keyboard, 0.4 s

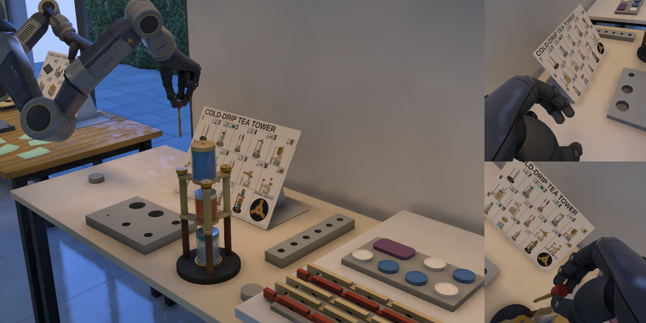R -159 348 1367, 0 100 0, 56 0 83, 9, tips 16 34 124, 24 59 126, 6 58 125, -10 43 56, -22 42 51. L -513 376 1863, 1 91 -42, -100 0 -3, 32, tips 15 -24 124, 24 -70 125, 6 -70 125, -10 -40 66, -21 -39 60. Base. Camera 772, -1 35 94, 100 2 0

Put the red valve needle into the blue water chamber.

R> d54 r29 s43 x9
